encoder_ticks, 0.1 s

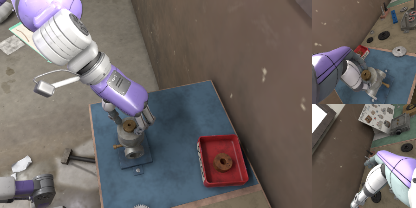R joints 88 107 -28 141 -117 66 -18, 467 -352 270, 88 37 -29, 26 -90 -36, 96, tips 15 -12 123, 21 106 124, 4 106 125, -13 107 122. L joints 145 34 -96 115 81 -63 51, 490 -12 130, 0 0 -100, -80 60 0, 33, tips 15 -23 124, 24 -70 125, 6 -71 125, -10 -40 65. Torso joints 322. Camera 471 -280 611, 16 52 -84, 96 -28 1
3053,3266,1730,3648,720,2802,1845,96,15,-12,123,21,106,124,4,106,125,-13,107,122,3701,2432,958,3361,2975,1335,2628,33,15,-23,124,24,-70,125,6,-71,125,-10,-40,65,322

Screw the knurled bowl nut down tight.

3053,3265,1732,3648,722,2803,1843,96,15,-12,123,21,106,124,4,106,125,-13,107,122,3758,2351,918,3379,2906,1186,3005,33,15,-23,124,24,-70,125,6,-71,125,-10,-40,66,321
